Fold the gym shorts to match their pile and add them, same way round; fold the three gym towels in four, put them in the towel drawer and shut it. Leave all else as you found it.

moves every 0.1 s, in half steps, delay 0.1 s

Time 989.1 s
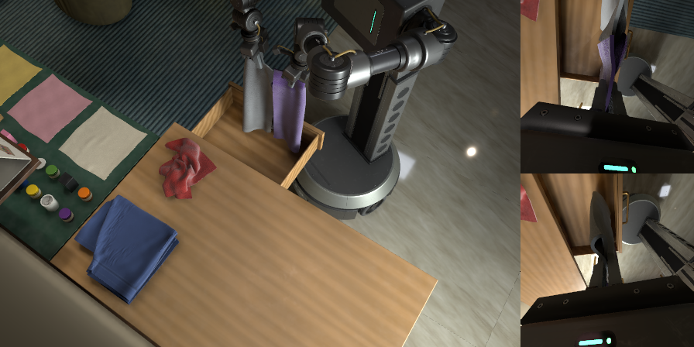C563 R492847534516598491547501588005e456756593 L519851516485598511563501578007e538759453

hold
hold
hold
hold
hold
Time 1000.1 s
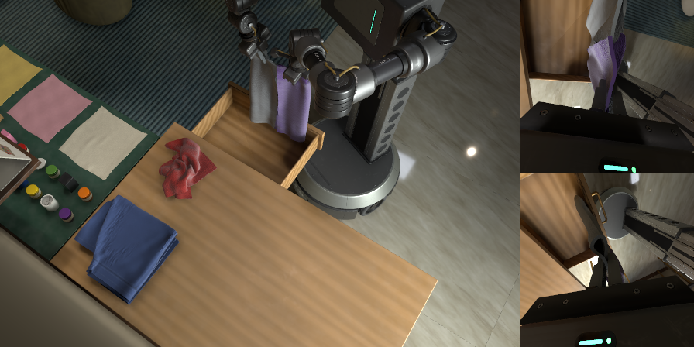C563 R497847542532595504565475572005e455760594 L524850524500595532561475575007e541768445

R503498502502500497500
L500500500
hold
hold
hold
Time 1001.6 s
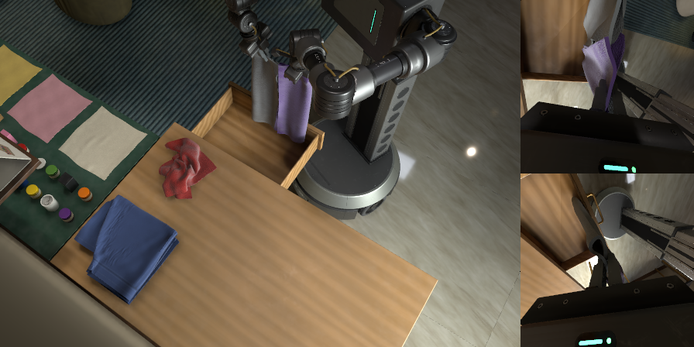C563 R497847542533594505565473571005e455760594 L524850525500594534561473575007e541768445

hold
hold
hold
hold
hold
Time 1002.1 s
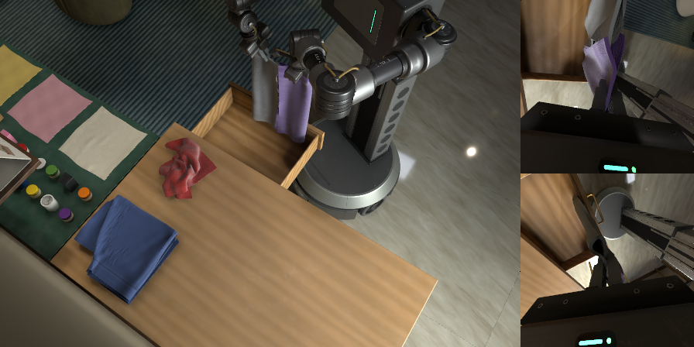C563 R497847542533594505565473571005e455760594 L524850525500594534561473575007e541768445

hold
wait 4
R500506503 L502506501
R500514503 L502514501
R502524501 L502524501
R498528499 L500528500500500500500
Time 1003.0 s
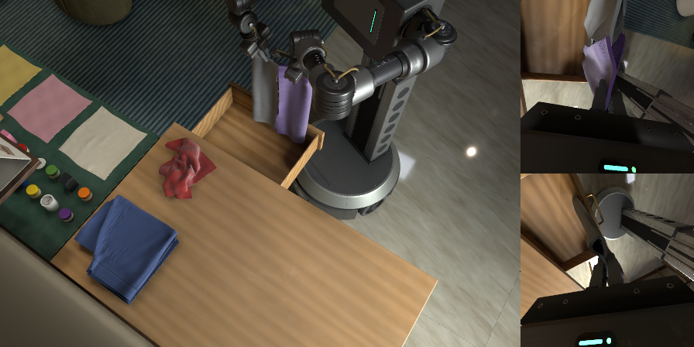C563 R497849543533594505565473571005e455762594 L524852525500594534561473575007e541771445

R496534495498502503500 L497534493496500502500
R492534487495502507500 L492534487492500504500
R486532478493500510500 L486532478492500504500
R482528470493500510500 L482528470491500506500
R478518465491500509500 L478520465491500506500
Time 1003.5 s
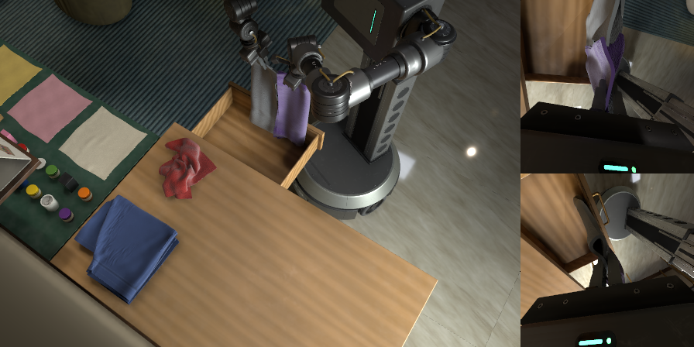C563 R495858539528596501566480572005e454767591 L522861521497596528562480576007e540775446

R478512465491498509500 L479512463491500506500e503490500
R478504465491498509500 L478504465490500507500
R477502464491498509500e504490483 L477502464490500507500
R475500463491496509500e504488483 L477502464491500506500
R476502461491496509500 L476500461490500507500
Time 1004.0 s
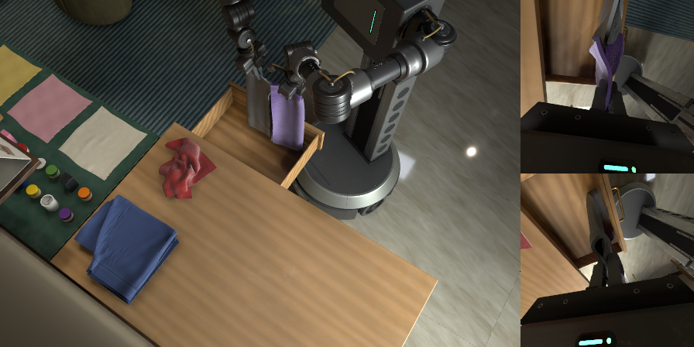C563 R489860530522597495566489575005e455767586 L516863512492598521563489577007e541773444

R476502461491496509500 L476500461490500507500
R478502465491496509500 L477504464490500507500
R480508469494494508500 L480508469492500504500
R481514472497494505500 L482512473493500503500
R482520473496494502500 L482520473
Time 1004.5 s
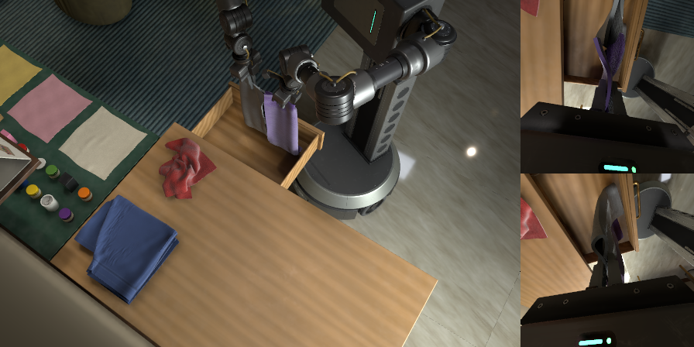C563 R483862520516598490562498578005e456768581 L510865503487598513563498578007e542772443

R482524473496494502500 L484526474496500502500
R484530474496494502500 L484530474495500504500
R483532476498494503500 L484532474
R485532477497494505500 L484534474498500503500
R486530475495494504500 L484532474498500503500
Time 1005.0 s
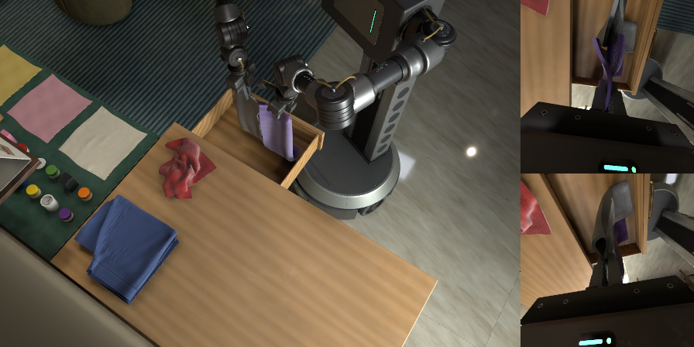C563 R479869514515598489559500581005e457774576 L506872497486598511563501578007e543778441

R486530475496494502500 L486530475496500502500
R483528476498496503500 L485528477496500502500e498512499
R485530477498496503500 L485528477496500502500
R485530477496494502500 L486528475
R485530477496494502500 L486530475498500503500
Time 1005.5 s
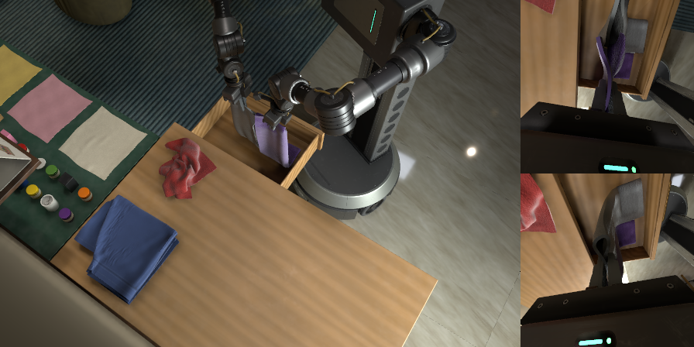C563 R475877508513598487555503584005e459780570 L502880490484598508563503578007e544783440

R486528475498494503500 L486530475498500503500
R487528476 L486530478496500502500
R486530478499496502500 L485528477496500502500
R483530478496494502500 L486528478496500502500
R485530477496494502500 L486530478
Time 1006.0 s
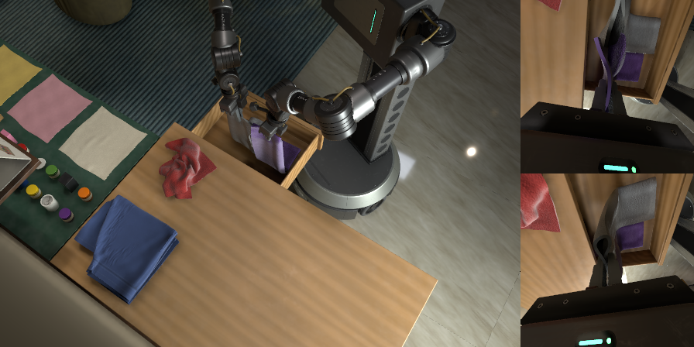C563 R471885502513598487551505586005e462786564 L498888484483598507563506577007e544788440

R486530478496496502500 L485530477498500503500
R486530478498496503500 L485530477497500505500
R488528479498496503500 L488528479
R489522480496496502500 L488524482496500502500e494508508
R492518487497496500500 L493520485e495506507
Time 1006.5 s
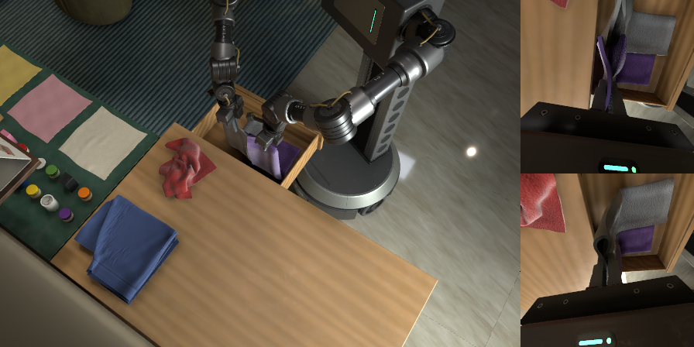C563 R467893495512598484547508588005e466792559 L494897478481598505563509577007e544793440

R493514493 L494512491
R495506497 L496506495
R500502497499498502500
hold
hold
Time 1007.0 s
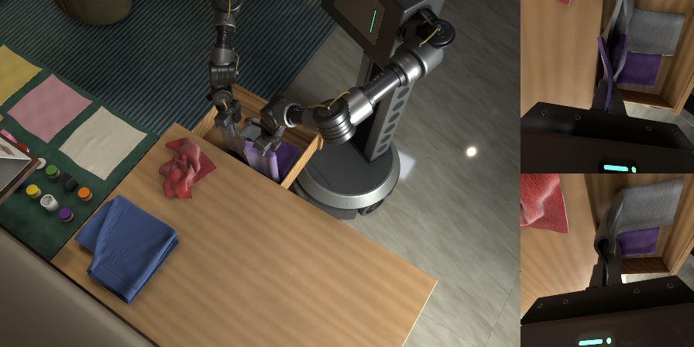C563 R466895494512598484546509588005e467793558 L493898477481598504563509577007e544794441

hold
hold
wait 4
R500494500 L500496500
R498488499 L500490497
R498480496 L500482497
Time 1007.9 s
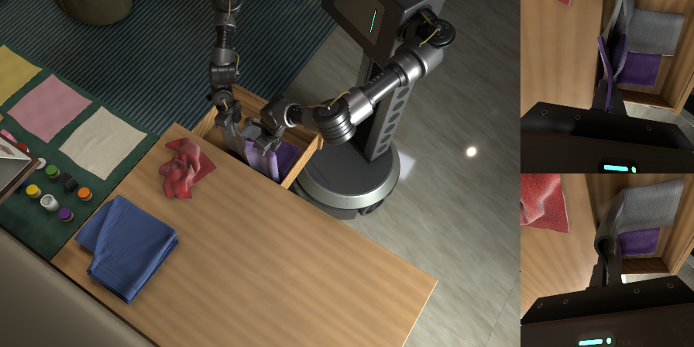C563 R466894494511598484546509588005e466793558 L493898477481598504563509577007e544794441

R498474496e498476499 L498478496
R498470496 L498474496
R496468495 L496472495
R496464492 L496468492
R494462491 L494468491
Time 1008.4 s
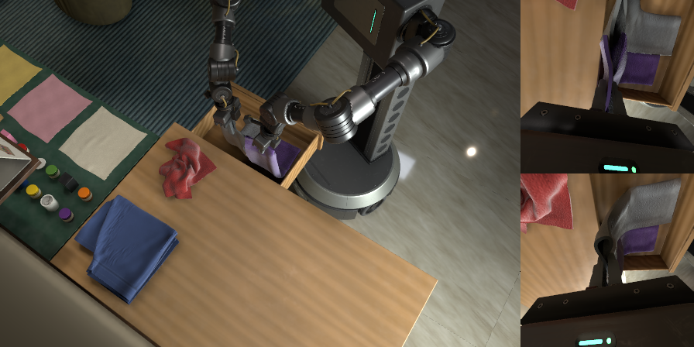C563 R465886493511598484546509588005e466787558 L492891475481598504563509577007e545789439

R496464492 L494468491
R496468492 L496472492
R498486496 L498486496
R498504499 L498502499
R500522500 L500520500
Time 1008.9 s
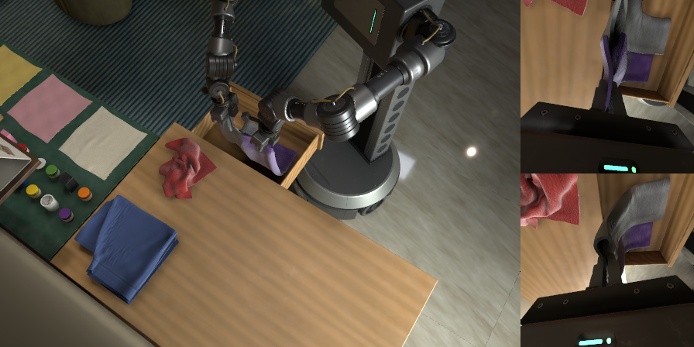C563 R464881491512598484546509588005e466784557 L491886474481598504563509577007e545786438

R500532500 L500530500
R500540503 L502536501
R499540502499500502500 L502536501499500502500
R500536503 L502532501e493518510
R502534504 L502532501
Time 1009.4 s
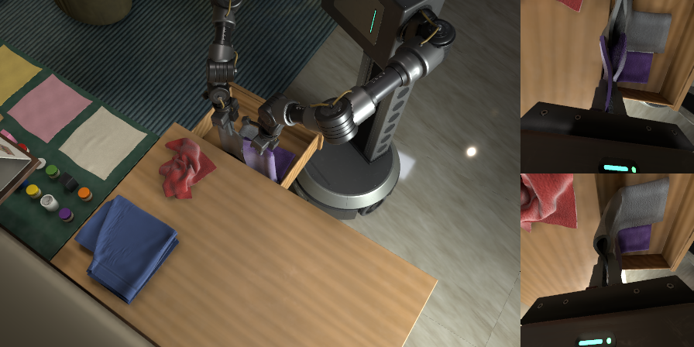C563 R464890491511598484546509588005e467791556 L491894474481598504563509577007e545792440

R502532504 L500530503496500502500
R503532502497500500500 L504530505
R505530503 L504528505
R504526505499500502500 L504524505
R502518504 L502518504499500502500
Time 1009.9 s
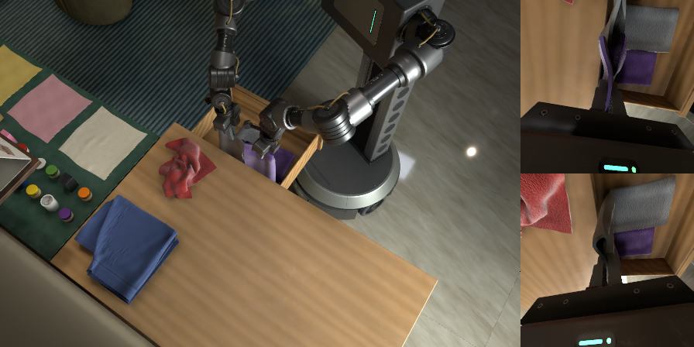C563 R465898492511598483546510588005e468797556 L491902475480598503563511577007e544797442

R502514504499498502500 L503514502
Re500498500
hold
hold
hold
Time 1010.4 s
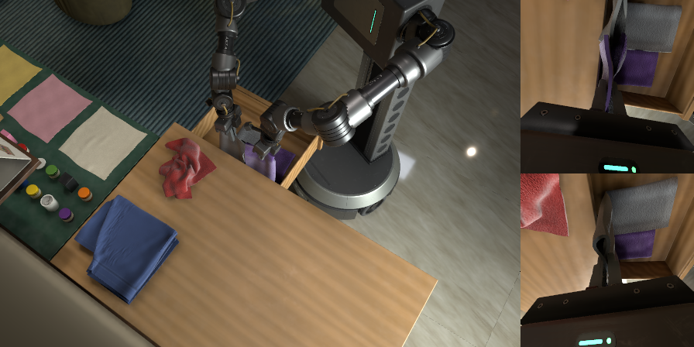C563 R465901493510598482546511588005e468797556 L492904475480598502563511577007e544799442

hold
hold
hold
hold
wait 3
R502506501497500500500 L500506503
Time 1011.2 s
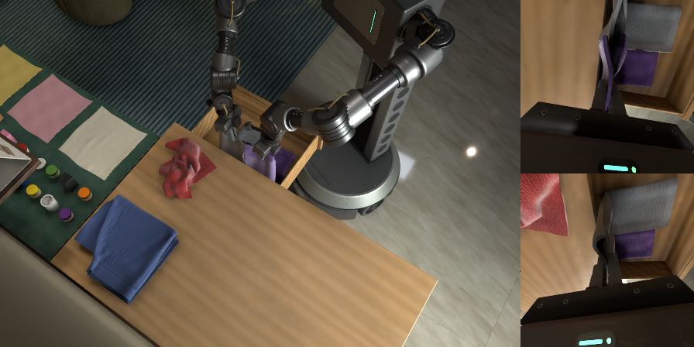C563 R465901493510598482546511588005e468797556 L492904475480598502563511577007e544799442

R500512503 L502512504496500502500
R503520507496500502500 L503520507
R503524510 L503524510496500502500
R507528515496500502500 L505528513495500504500
R508526516495500504500 L506528516495500504500
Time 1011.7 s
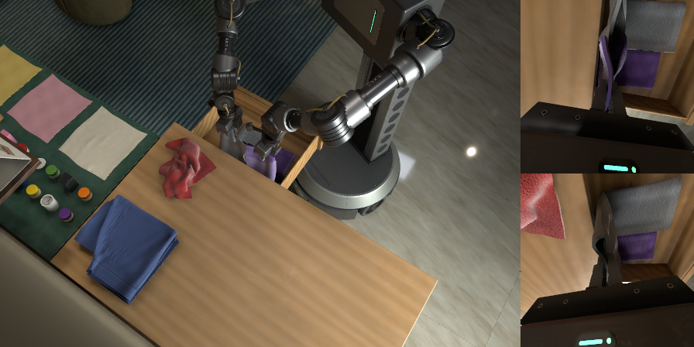C563 R466907495509597480546514588005e468801559 L493910478478597499563515577007e543803444

R511524520 L511526520496500502500
R511522523496500502500 L511522520496500502500
R513522526496500502500 L511520523495500504500
R515522528496500502500 L513522524e493514517
R513522526496500502500 L511522523496500502500
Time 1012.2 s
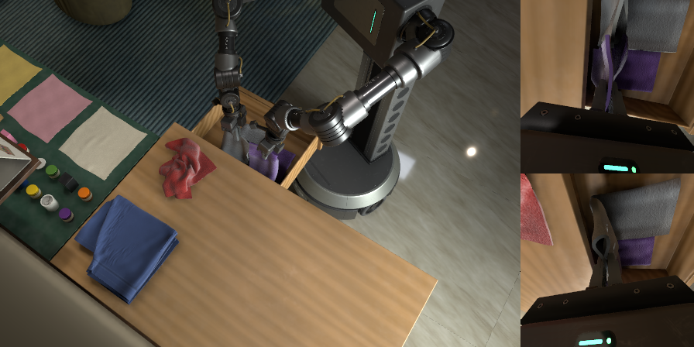C563 R469912501507597477546518587005e465805565 L495915483476597497562518576007e542808448

R513524526496500502500 L509522521496500502500
R513526524496500502500 L509522521495500504500
R512524521496498502500 L511522520
R513524524496498502500e496528529 L512522518498500503500
R513526524496500502500e498530530 L511524520496500502500e506530512
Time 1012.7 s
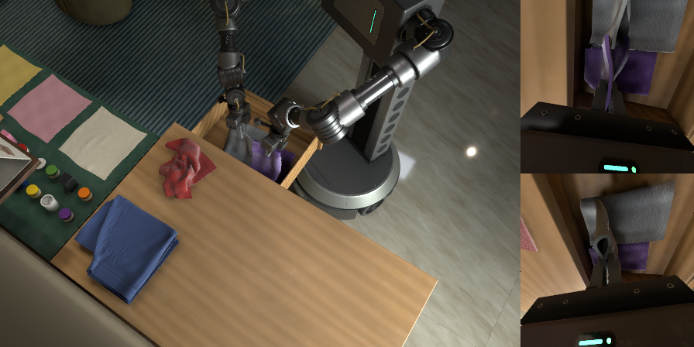C563 R472919507505596474545521587005e464810571 L498922488474596494562521576007e542813452

R511526523496500502500 L509524519496500502500e509536511
R511526523498500503500 L511524520496500502500e508536513
R511524523498500503500 L509524519
R511526523496500502500 L509524519498500503500
R511528523496500502500 L509524519496500502500
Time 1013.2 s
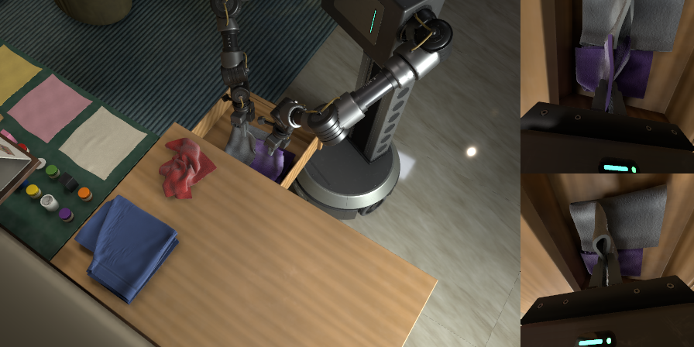C563 R475926513504596472545524586005e463816577 L500928493473596492561524575007e543821456

R511526523 L508522520496500502500
R511526523 L508524520
R509526521496500502500 L508524516498500503500
R511528523 L510526517
R512526521 L510526517496500502500
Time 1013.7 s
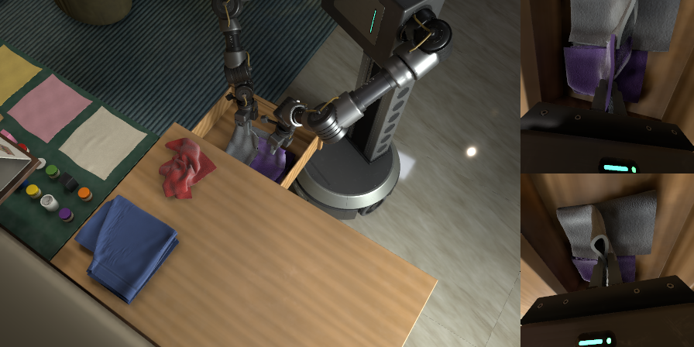C563 R478933519502595470545526586005e464821582 L503934498471595490561526575007e544827461

R512526521 L509524519
R511528523e509532526 L509524519e515530513
R510528524499500502500 L507524515
R511528523 L508526516
R512528521 L507526517
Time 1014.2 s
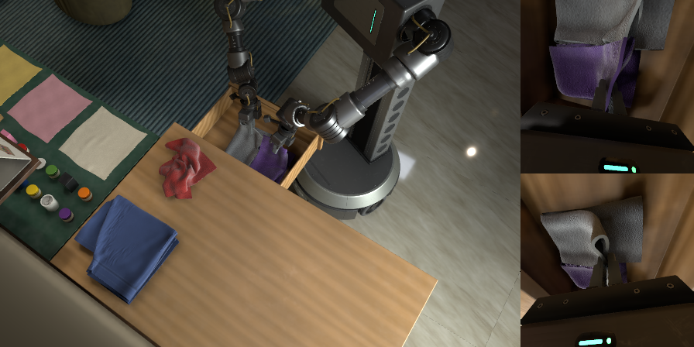C563 R481941525502595469544527586005e467828587 L505942503471595489561527574007e546834466

R511528520 L508524516
R509526519 L508524516
R507522515 L508522513
R506518512 L506518509
R506514509 L505512506
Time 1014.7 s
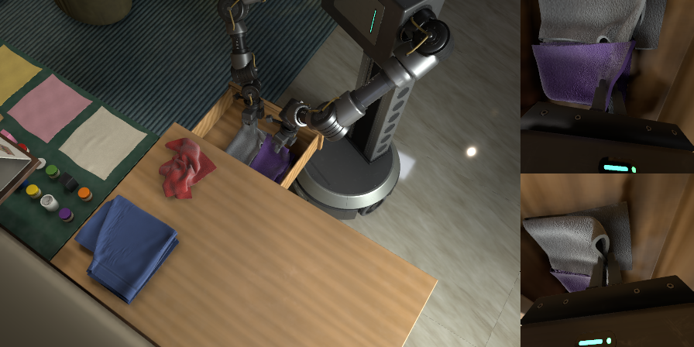C563 R483947529502595469544527586005e469832589 L507947506471595489561527575007e548838470

R502508504
hold
L500500500
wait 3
R500500503500500500500 L502500501500500500500
R502500504501500498500 L500500503501500498500
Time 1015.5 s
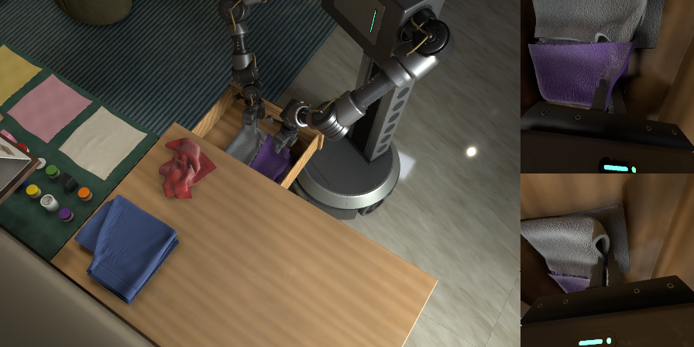C563 R483948529502595469544527586005e469833589 L507948506471595489561527574007e548839470

R505500506504500498500 L502502504504500498500
R504502508504500498500 L504502505
R505502506504500498500 L505502506504500498500
R506502509504500498500 L504502508
R505500506 L502502504501500498500
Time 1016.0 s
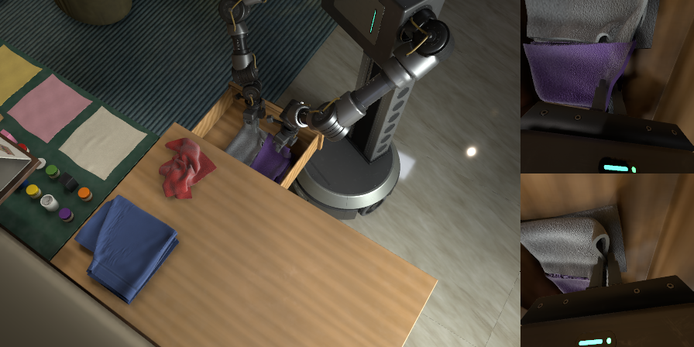C563 R485948531504596473545523586005e469833589 L508948508473596493562523575007e549839470

R504500505501500498500 L502502504501500498500
L502500501
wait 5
L501500498
hold
hold
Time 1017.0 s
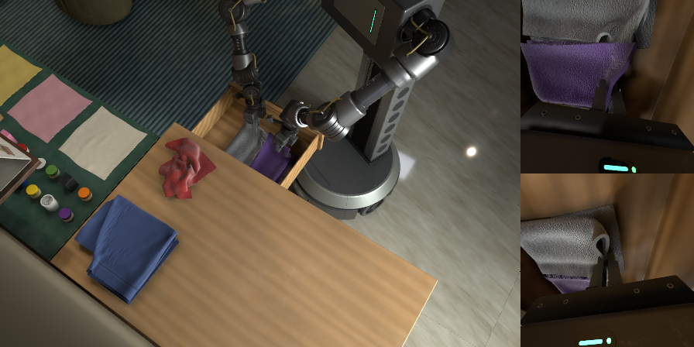C563 R485948531505596473545522586005e469833589 L508949508474596493562522575007e549839470

hold
hold
R500500500500500500515 L500500500500500500513
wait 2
R502500501
hold
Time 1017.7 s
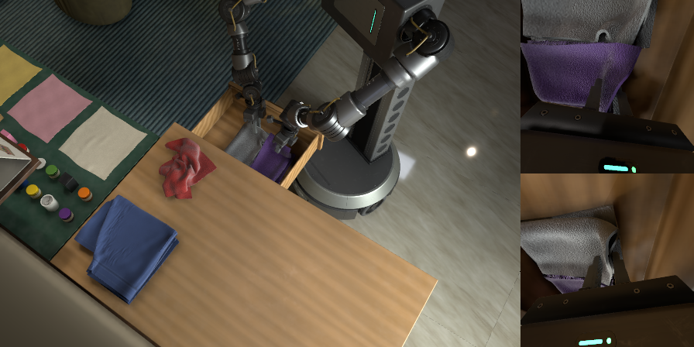C563 R485948532505596473545522586020e469833589 L508949508474596493562522575020e549839470

hold
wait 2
R500492500503500500500 L502492501503500500500
R500486503505500496503 L502486501504500498503
R500476503506500495500 L503476502504500498500
R501470506508500496504 L504470505505500496504
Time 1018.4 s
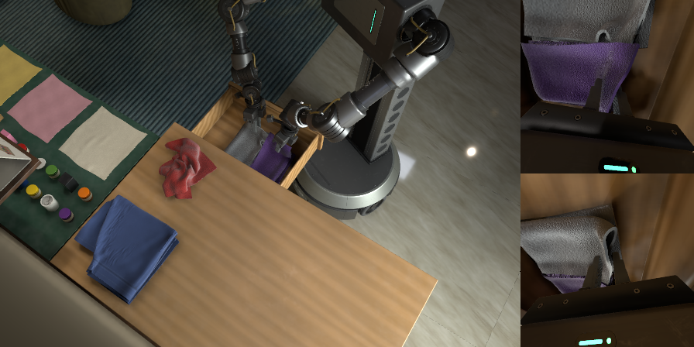C563 R485946532507597476546519587023e468831589 L509946508475597495562520576023e549838468

R501462506507500497500 L504462508505500496500e491476481
R501462508505500496500 L509462509505500496500e490476483
R500460507504500498500 L508460506e491476481
R500460507504498498504 L507460505504500498503
R498460503 L504460501501500498500
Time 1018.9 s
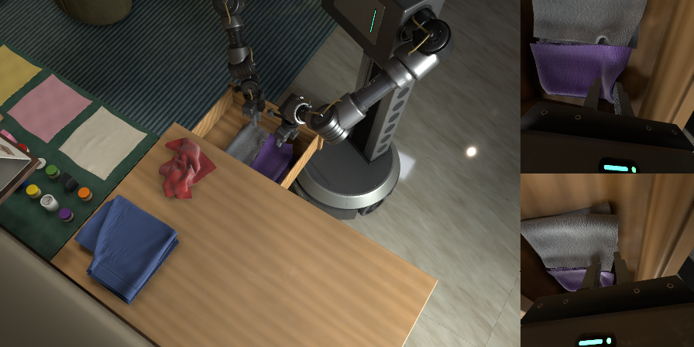C563 R485936534509598480546514588028e464824590 L510936510477597499562515577027e547832463

R495462504500500500500e483470507 L504462498
R492462504e483470510 L505462496
R489462505497500500500e484470513 L503462495499500502503
R489462502 L505462496
R486462502499500502504 L506464495
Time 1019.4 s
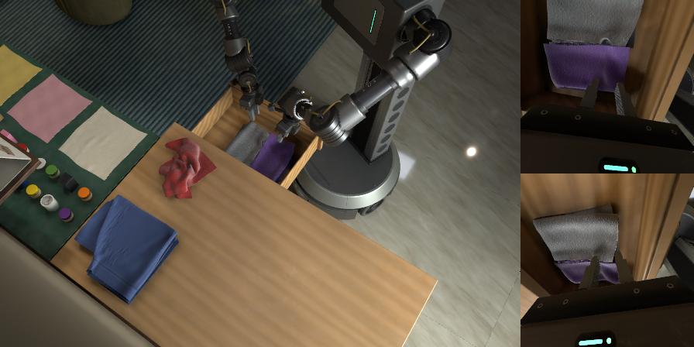C563 R483926535508597479546515588028e459816593 L511926509477597499562516576030e545827458

R484462501499500502500 L506464492498500499500
R482462502499500502505 L504462491497498500503
R479464502497500500500 L506462492
R476464503 L507464490e494474488
R474464502 L505464489e493470485
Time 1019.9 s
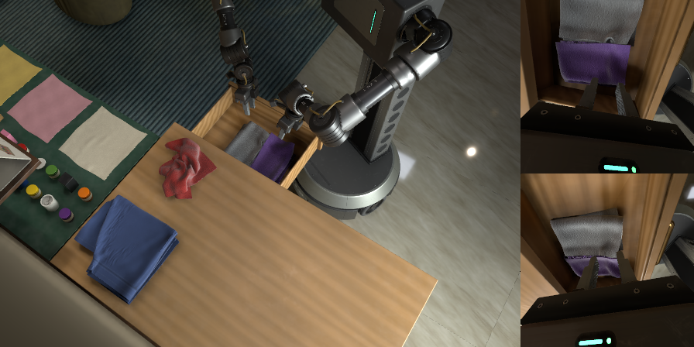C563 R478916536507597478546517587033e456809597 L513916507476597497562517577033e544821455

R474464499499500502500 L506466487
R476468500 L505468486499500502500
R476470500499500502503 L505472486497500500503
R481476499 L503478490
R486484500 L503484492
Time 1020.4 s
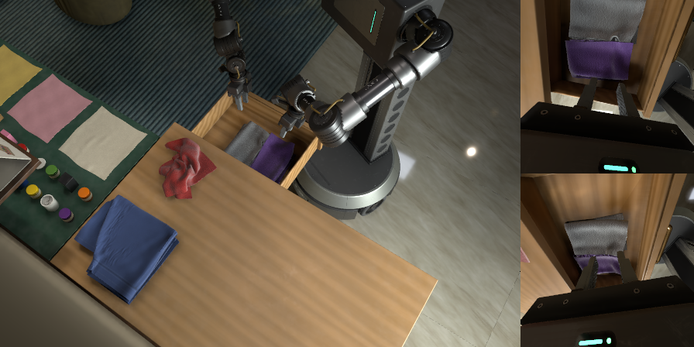C563 R472908535506597477546518587036e454803600 L514908504476597496562518576036e543816451

R493494500
R496498499
hold
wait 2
L500498500
hold
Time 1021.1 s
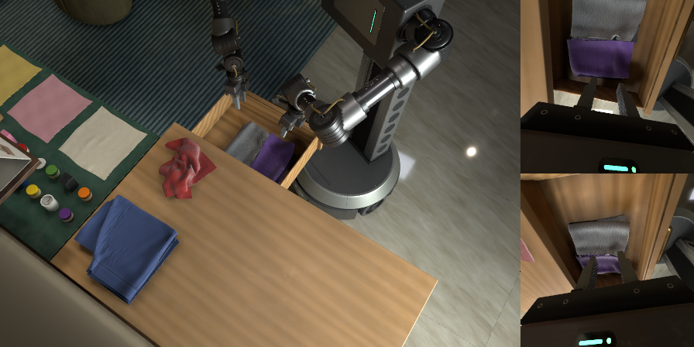C563 R471907535506597477546518587036e454802600 L514907503476597496562518576036e543815451

hold
hold
R497498493500496503500 L498498496498506499500
R495494487500490507500 L495496494497512498500
R489492477501484513500 L490494490493518495500
R486490471501478516503 L486492488490522493503
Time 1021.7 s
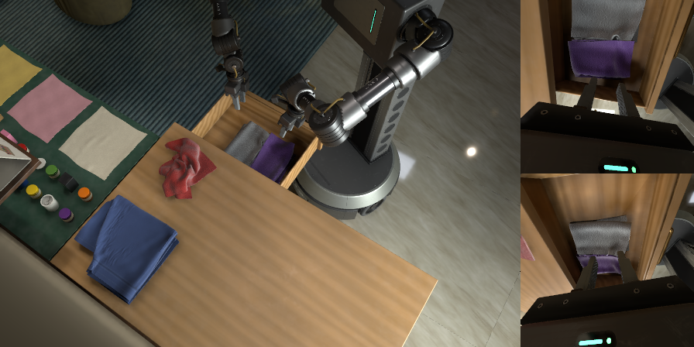C563 R470906534504597477541519589036e454801597 L513907502477597496566519573036e543813451

R484488464502474518500 L483488486487526494500
R482488460502474518500e505478447 L482488485486530492500
R481486457502472521500 L482488485487532491500
R481486457502472521500 L482488485487530491500
R483486458502472521500 L481486482487530491500
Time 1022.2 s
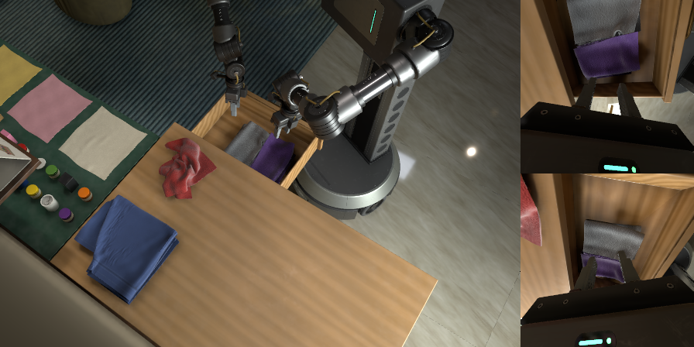C563 R465903524493597478515522596039e456796584 L509904499482598490584520551039e538807455

R483486458502472521503 L482486485485532490503e478468524
R480486459502472521500 L482486485484532491500
R481486457502472521500 L482486485486530492500
R483486458503472520500 L481488482487530491500
R481486457502472521500 L480488483487530491500
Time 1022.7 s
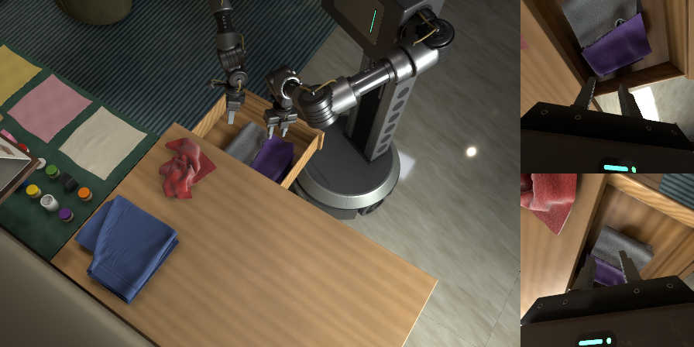C563 R460900513481595477486520597042e459793573 L504900494486597482596518523042e533800460

R481484457502472521500e512498472 L480486483486532492500
R481486457502472521503e512506476 L480486483486532492503
R483486458502472521500 L480486483487530491500
R482486456502470521505 L479486485487530491505
R482484456502472521500e511496478 L480486483486532492500
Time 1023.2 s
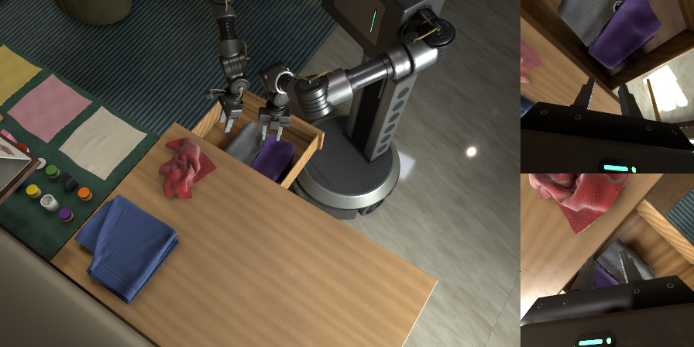C563 R455896502469591473458513590047e462792565 L498897490488596474599511493047e530795465

R484484457501472520500e509504484 L483488483486530492500
R483486461502474518500e509502484 L482488485487528491500
R485486465500476517500e509498484 L482488487489526492500
R488490472501482513500e506498487 L485490490492520494500
R492494480500488510500e503506495 L491494491492514497500
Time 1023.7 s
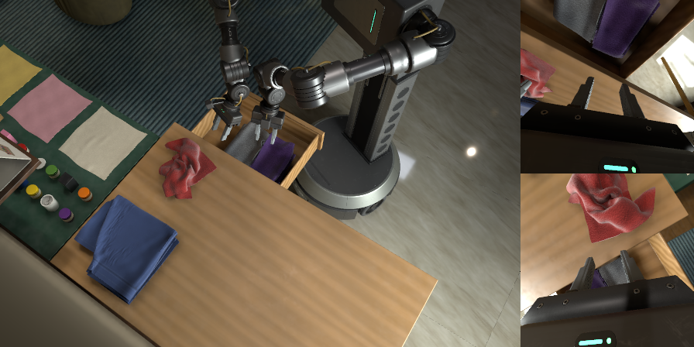C563 R451892491461586466436502577047e465792561 L493894486487593466594501466047e528791470

R498496489501494506500e502504497
R500498497e500500500
Re500500500
hold
hold
B500500507
